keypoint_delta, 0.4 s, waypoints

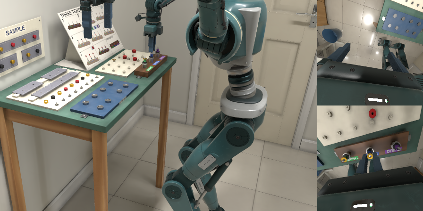R -5 515 1598, 0 100 0, 35 0 94, 17. L -155 261 969, 0 100 0, 32 0 95, 110. Base. Camera 1466, 2 45 89, 100 -5 0

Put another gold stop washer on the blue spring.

R500511500501500504497500495 L500500500 B500500500
